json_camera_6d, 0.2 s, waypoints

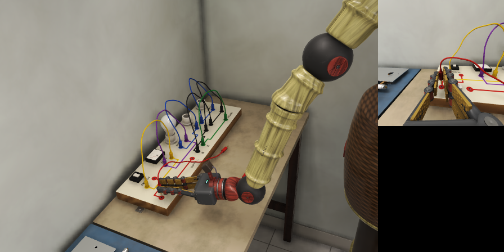R -77 191 1163, -91 4 42, 33 -55 77, 12. Base. Camera 878, -9 -83 -55
{"arm": {"position": [-0.077, 0.191, 1.163], "rotation": [-0.259, -0.833, -0.488, 0.328, -0.551, 0.767], "gripper": 0.012}, "base": [0.000, 0.000, 0.000]}

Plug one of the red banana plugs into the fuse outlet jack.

{"arm": {"position": [-0.077, 0.205, 1.174], "rotation": [-0.261, -0.833, -0.488, 0.328, -0.552, 0.766], "gripper": 0.000}, "base": [0.001, 0.000, 0.000]}
